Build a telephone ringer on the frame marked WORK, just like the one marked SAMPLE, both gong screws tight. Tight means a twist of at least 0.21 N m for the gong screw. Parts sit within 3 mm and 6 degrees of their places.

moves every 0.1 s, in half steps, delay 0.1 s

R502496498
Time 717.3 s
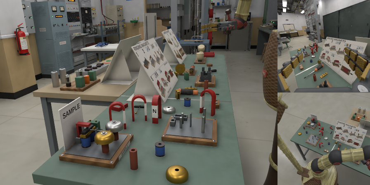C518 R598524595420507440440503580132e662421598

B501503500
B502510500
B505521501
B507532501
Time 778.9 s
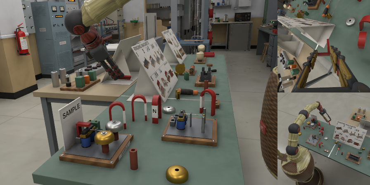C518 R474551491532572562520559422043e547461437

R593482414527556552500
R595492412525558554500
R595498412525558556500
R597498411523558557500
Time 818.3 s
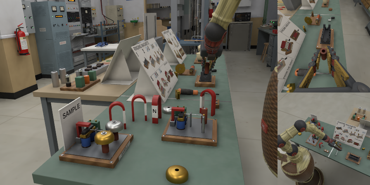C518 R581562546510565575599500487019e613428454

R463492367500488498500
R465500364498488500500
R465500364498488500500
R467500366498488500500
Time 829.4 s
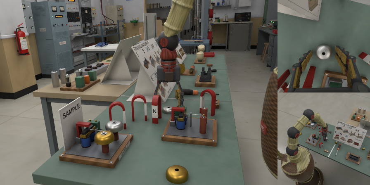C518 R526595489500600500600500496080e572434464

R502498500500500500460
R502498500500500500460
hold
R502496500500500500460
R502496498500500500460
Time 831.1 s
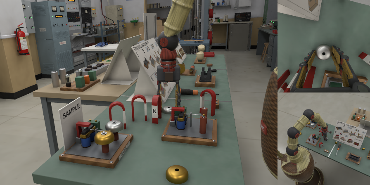C518 R526595489500600499600500496056e572434464

R504442499500502500500
R505420495
R511408484500504500500
R529412453
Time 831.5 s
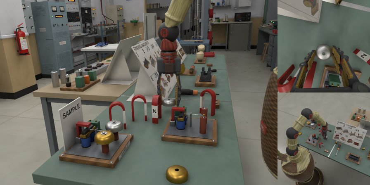C518 R527584489500600500600500495056e578426461

R552430422500504498500
R568458401500504498500
R570480392498504498500
R572496392498504498500
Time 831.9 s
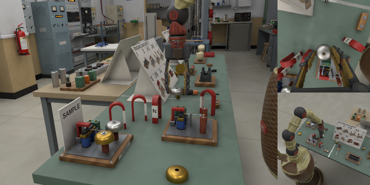C518 R535570476500600501600500492056e589414450

R569500397498504498500
R563502408
R554504424498502500500
R537508450498502500500
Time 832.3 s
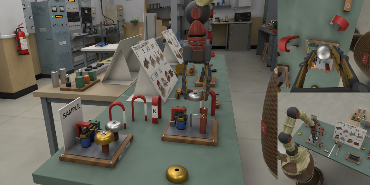C518 R549570455500600501599500489056e597409439

R521514473
R506510491
R504504497
hold
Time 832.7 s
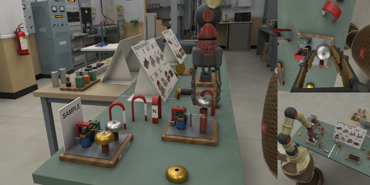C518 R553572448500600500599500489056e597409437

hold
hold
hold
hold
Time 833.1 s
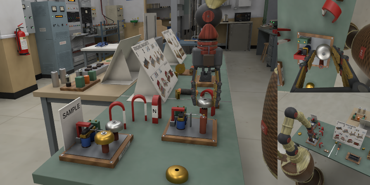C518 R554572448500600500599500489056e598409436

hold
hold
R501498504
hold
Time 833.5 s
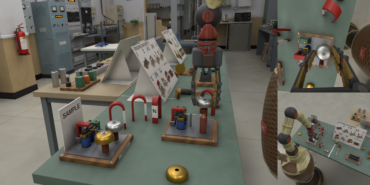C518 R554573448500600500599500489056e597409436

R503496504
hold
hold
hold
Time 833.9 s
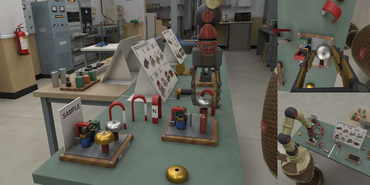C518 R554572448500600500599500489056e597409437

R502504500
R502512498
R502516498
R500516500
R502516500
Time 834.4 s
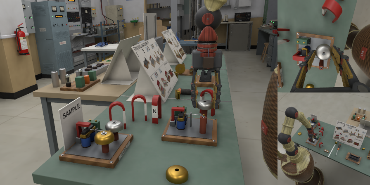C518 R554574448500600500599500489056e595410437

R502516500
R502512502
R502510502
R502508502
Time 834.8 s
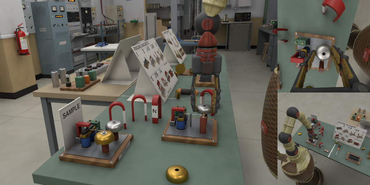C518 R553578448500600500599500489056e592412438

R502506500
hold
R502498502
hold
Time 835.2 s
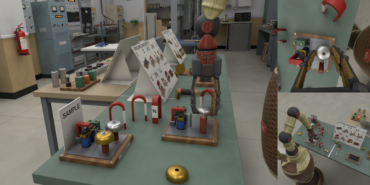C518 R553580448500600500599500489056e591414438

Re503504495
hold
hold
hold
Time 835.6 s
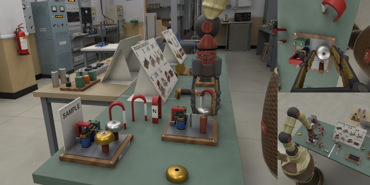C518 R553580448500600500599500489056e592414438

R502498500502500500510
R502498500502500500509
hold
R502498502
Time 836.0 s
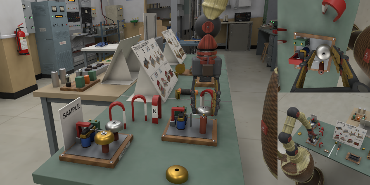C518 R553580448500600501599500489056e591414438

hold
hold
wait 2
R502482502498500500515
R502466498
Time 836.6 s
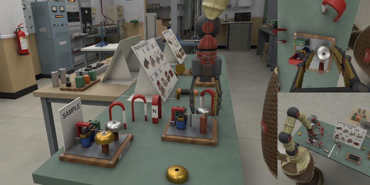C518 R553580448500600501599500489065e591414438

R489450478
R478450451
R461464418500498500500
R448484394500496500500
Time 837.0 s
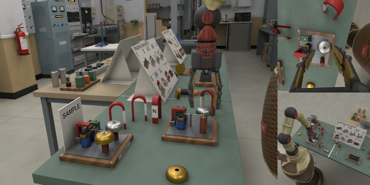C518 R551572443500600500599500489070e597409434

R441496379
R439498378498496500500
R441498379
R443498379496496501500
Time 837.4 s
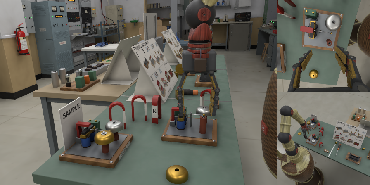C518 R541571424500600501600500490080e592410423

R443498379496496501500
R441498379496496501500
R442506381496496501500
R446520391
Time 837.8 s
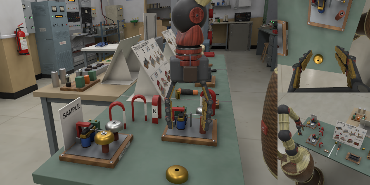C518 R528571397500600501600500493080e585414411

R462546422496498501500
R482568459496498501500
R498566488
R502544500
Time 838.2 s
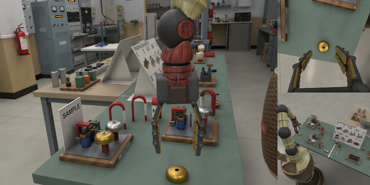C518 R520577381501600501600499495080e575423401

R503520504498500502500
hold
R502500502
hold
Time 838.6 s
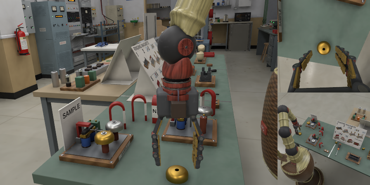C518 R519585380500600500600500495080e572427400

hold
hold
R503510505
R503524505
R503534505
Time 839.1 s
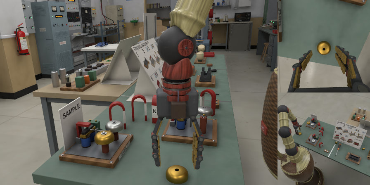C518 R519586380500600500600500495080e572428400

R500534502
R502528502
R504518501
R502506502
